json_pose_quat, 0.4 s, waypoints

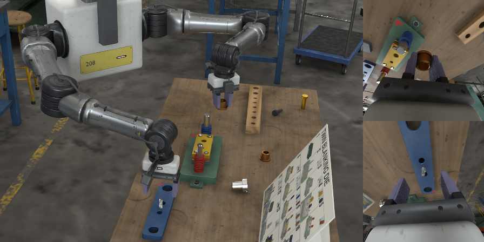R 680 -131 86, 0 0 -100, -68 -73 0, 72. L 455 249 164, -1 1 -100, 21 98 0, 30. Base. Camera 1745 -788 1003, -72 49 -49, 55 84 3
{"right": {"position": [0.680, -0.131, 0.086], "rotation": [0.000, 0.930, -0.367, -0.001], "gripper": 0.072}, "left": {"position": [0.455, 0.249, 0.164], "rotation": [0.003, -0.105, -0.994, -0.002], "gripper": 0.030}, "base": [0.000, 0.000, 0.000]}

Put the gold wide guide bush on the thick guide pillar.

{"right": {"position": [0.680, -0.130, 0.086]}, "left": {"position": [0.445, 0.197, 0.164], "rotation": [0.003, -0.106, -0.994, -0.001], "gripper": 0.000}}
